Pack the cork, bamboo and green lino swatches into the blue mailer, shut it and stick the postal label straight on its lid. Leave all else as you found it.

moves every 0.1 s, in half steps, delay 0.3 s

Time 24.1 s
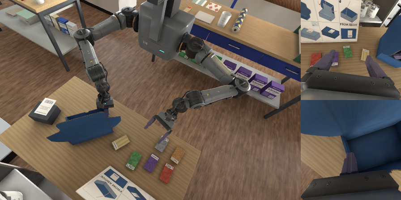C556 R455712353508590457403498477000e416644447 L522686317440557444432500574094e637645375

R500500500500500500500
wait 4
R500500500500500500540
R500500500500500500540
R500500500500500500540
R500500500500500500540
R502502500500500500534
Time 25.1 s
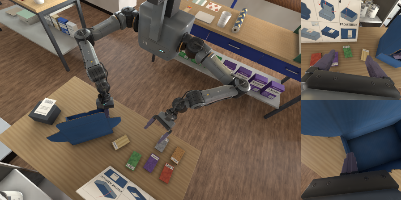C556 R456712352507590456402498479000e416644447 L521686317439557444432500574094e637645375

hold
hold
hold
R502502502500498500500
R504502503500492500500
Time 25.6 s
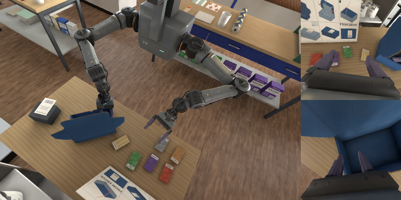C556 R456712352507590456402498479046e416644447 L521686317439557444432500574094e637645375

R503502505500486498500
R505508507503480496500
R504516509502478498500
R502528509
R500542508502494500500
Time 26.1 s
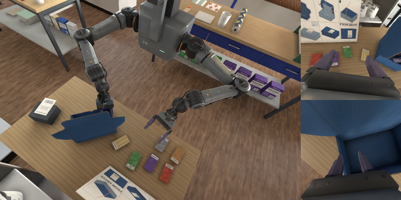C556 R456712352512590457404499472046e415644448 L521686317439557444432500574094e637645375

R500556510
R500568510
R502572513
R505504505500500500500
hold
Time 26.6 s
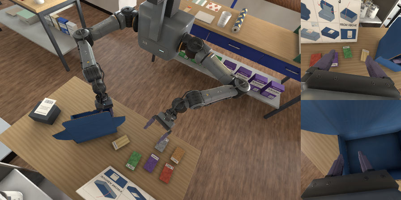C556 R457713352519589458407503463047e414645449 L521685316439557444432500574094e637645375

hold
hold
hold
R502504502
R500502502
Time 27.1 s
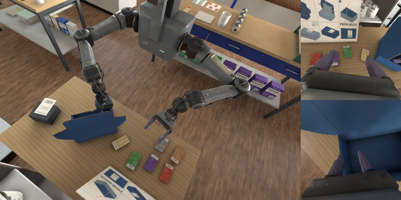C556 R457712352521588458407505463046e414646449 L521686317439557444432500574094e637645375

hold
R500502502
R500500502
R500494502
R500484502
R504474501
R511470504502502502500
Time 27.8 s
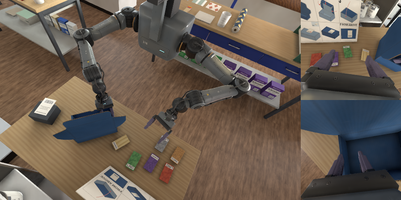C556 R457712352520588458407503463046e414645449 L521686316439557444432500574094e637645375

R522476510501504504500
R530486514501504506500
R524494513
R515496509502502502500
R506498503502502502500
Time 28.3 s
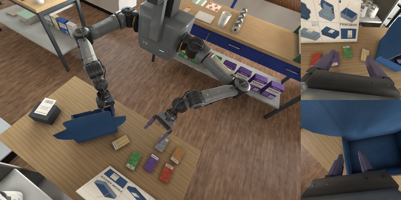C556 R459707354518589458407502464046e414642448 L521686317439557444432500574094e637645375

hold
hold
hold
R500510500
R500522500
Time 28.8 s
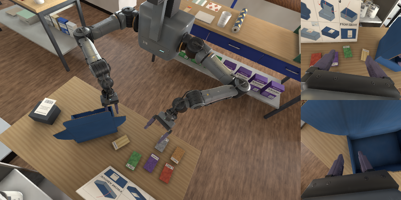C556 R464705356514590459406499466046e416641447 L521686317439557444432500574094e637645375

R502536500
R502544500
R500544500
R500540500
R500534500
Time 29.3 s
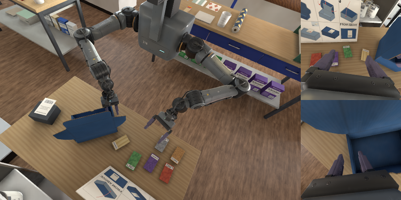C556 R464709356515590459406500466046e416643447 L521686317439557444432500574094e637645375

R500532502
R498524502
R498514500
hold
hold
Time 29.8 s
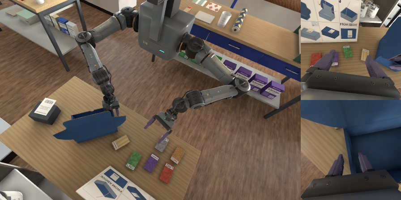C556 R464721356515590459406500466046e417649447 L521686317439557444432500574094e637645375

R502500500500500500460
R500500500500500500460
R500500500500500500460
hold
R500500500500500500465
hold
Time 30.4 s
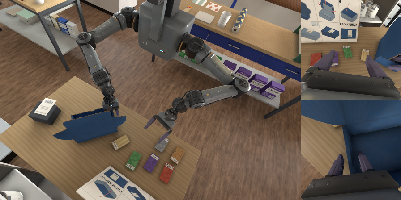C556 R464722356514590459406500466042e417650447 L521686317439557444432500574094e637645375

hold
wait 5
R500492500
R500482500499500504500
R498468500497500507500
R494460501496504511500
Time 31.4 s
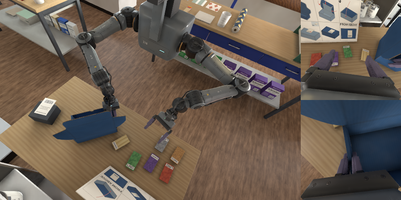C556 R464722356514590459406500466013e417650447 L521686317439557444432500574094e637645375

R477470506496514509500
R466488510499524504500
R467498504500530500500
R475500491500532502500
R481500484500532502500
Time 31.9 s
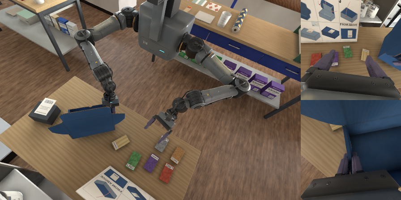C556 R461715357506590456404493473013e416646447 L522686316439557444432500574094e637645375

R483498481500532502500
R481498480500534502500
R481498480500534502500
R482500478500532500500
R480500478500532502500
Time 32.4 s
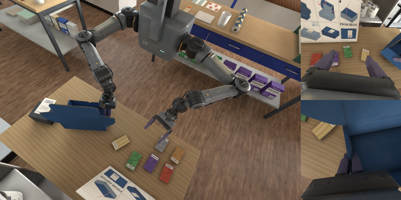C556 R454715354492590457400493504013e418646445 L522686317440557444432500574094e637645375

R478498478500532502500
R477498479500532502500
R477502481498530502500
R477504481498528500500
R482510486498522498500
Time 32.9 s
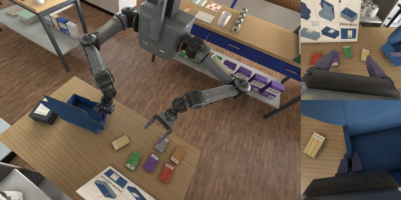C556 R448715348479590462407493535013e426645438 L522686317440557444432500574094e637645375

R489516492498512498500
R494522497496506497500
R498524500497502495500
R500518500497500495500
R500512500498500498525
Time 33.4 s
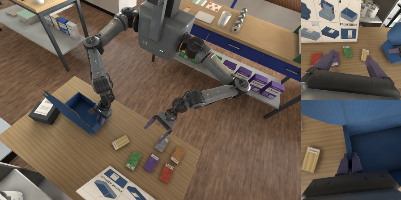C556 R444718345473590465416496553013e431646434 L522686317440557444432500574094e637645375

hold
R500500500500500500500
hold
R500500500
hold
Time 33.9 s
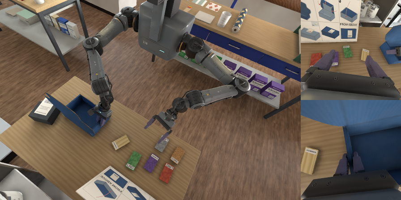C556 R444721345476590463416499554026e430649436 L522686317439557444432500574094e637645375

hold
hold
R500488500 L488508500502502498486
R500474500 L471520501503504496500
R498452500 L445534502506506491500
R493436505498498500500e485458505 L424546502508506487500
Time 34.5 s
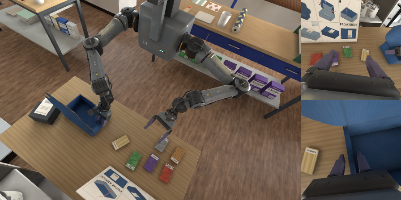C556 R444721345476590464416499554038e430649436 L521686317440557444432500574094e637645375

R479434516495496503500e466442518 L414552502510508488500
R463444534491496504500e446442539 L410556503510508488500
R449462554489494504500e423464563 L412558504511508486500
R437470565485490505500 L412554504511508486500
R432474569482490507500 L414554504511508486500
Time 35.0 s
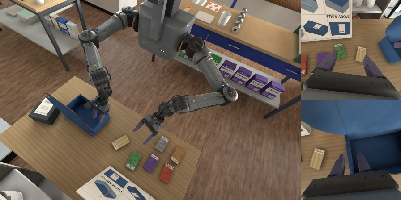C556 R441706347475588460415500552038e426639438 L503698317442566453438501578080e621652366

R432474571482490507500 L420550503510508488500
R434474569482490507500 L443536501508506491500
R433474567482490507500e440514623 L465522502505504495500
R432474569484490509500 L486510501
R432476571484490509500
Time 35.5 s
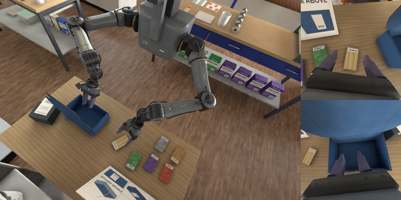C556 R424698365474579445411501545038e404635462 L480712318448577465444500583080e592659359

R432474569482490507500
R434474569482490507500
R437474565482490507500
R440476560482490507500
R455482544487492506500
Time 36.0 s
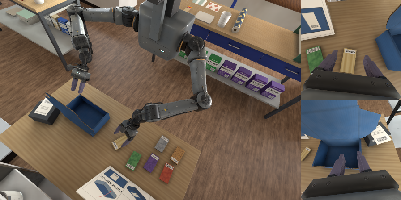C556 R407691383473568432407501537038e393637498 L477714318448579466445500584080e586660358

R472488527493496503500
R488494510 L500500498
hold
hold
hold
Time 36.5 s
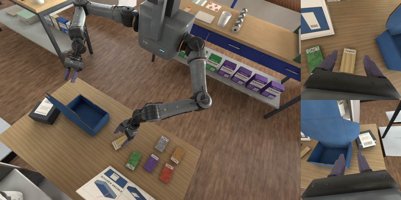C556 R393685398475558422405499530038e395637526 L477714319448579466445500583080e586660358

L500500500
hold
R500500500 L498504498
L496512497
L493526497
L487542492
L487550492
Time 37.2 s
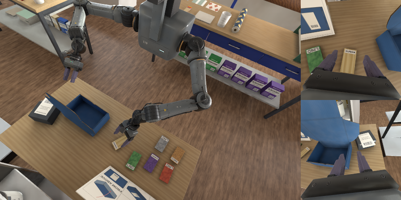C556 R393685398475558422405499530038e395637526 L477715318449579466445500583080e586660358

L489550494
L493542495
L496534497
R500500500 L500526500
L500516500
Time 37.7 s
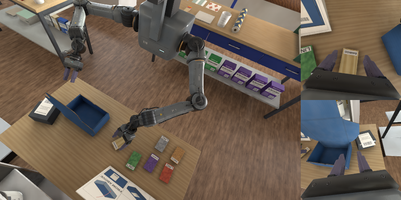C556 R393685398475558422405499530038e395637526 L474726317449579466445500584080e582664360

L500506500
L500502500
hold
L500500500500500500460
L500500500500500500460
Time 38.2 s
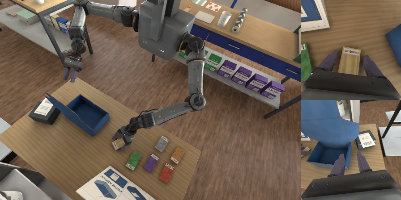C556 R393685398475558422405499530038e395637526 L473731316448579466445500583080e581667361

L500500500500500500460
hold
L500500500500500500460
L500500500500500500460
L500500500500500500490
L500500500500500500490
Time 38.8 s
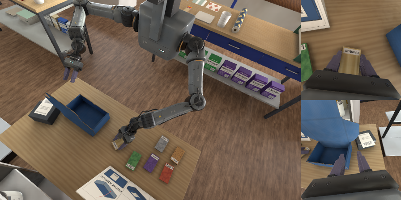C556 R393685398475558422405499530038e395637526 L473732316448579466445500583056e581667361

L500500500500500500490
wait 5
L500488500
L500474502
L497454506
L492442513500498500500
L481436535500494498500
L469438555500490498500
